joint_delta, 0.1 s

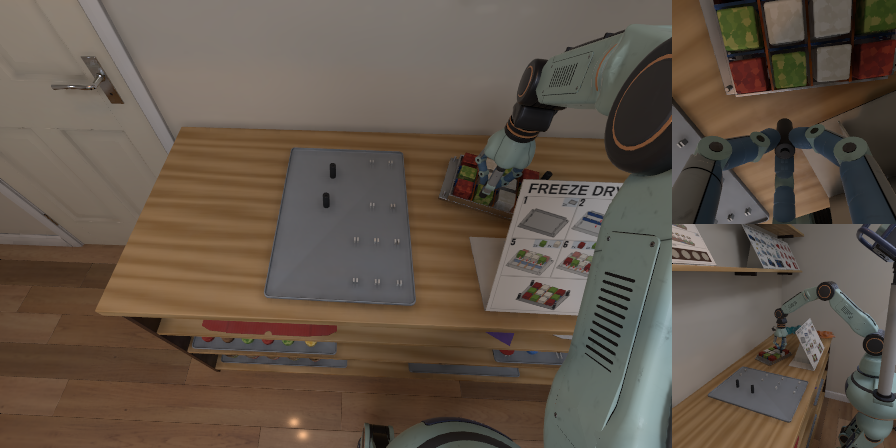R joints 5 40 81 0 55 136, 585 -49 130, 1 0 -100, -77 -63 0, 11, tips 0 -12 145, 12 7 146, -12 7 146. Torso joints 318. Base. Camera 39 222 698, 55 9 -83, 16 -99 0

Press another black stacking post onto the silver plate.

R552513482504506526523t500530479i463480466m537478465 B500500500
